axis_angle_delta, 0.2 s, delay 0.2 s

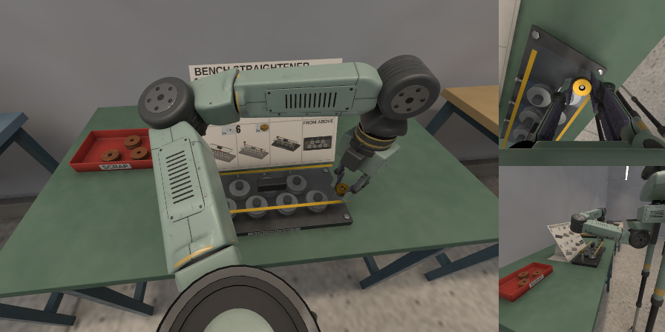R 487 -263 103, 0 0 -100, -88 -48 0, 28. Base. Head -7 49. Camera 234 -10 496, 66 -8 -75, -12 -99 0

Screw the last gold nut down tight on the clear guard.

position: 0.0 0.2 0.0; rotation: 0.01 0.00 -1.00 49.1; gripper: 1.8
base: 0.0 0.0 0.0
